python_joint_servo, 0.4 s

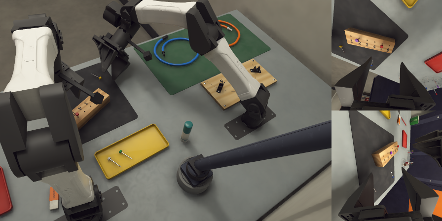R joints 27 56 52 59 30 16, 420 58 880, -30 83 -48, -16 45 88, 75. L joints 14 -1 102 69 98 38, 327 229 930, 19 9 -98, -42 91 0, 75. Camera -139 265 1523, 43 -37 -82, -54 -84 9
right.servo_j([0.475, 0.979, 0.906, 1.023, 0.516, 0.274])
right.gripper.move(0.075)
left.servo_j([0.246, -0.009, 1.783, 1.203, 1.706, 0.672])
left.gripper.move(0.075)

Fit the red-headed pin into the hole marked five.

right.servo_j([0.464, 0.980, 0.889, 1.061, 0.513, 0.249])
left.servo_j([0.235, -0.020, 1.773, 1.221, 1.701, 0.658])
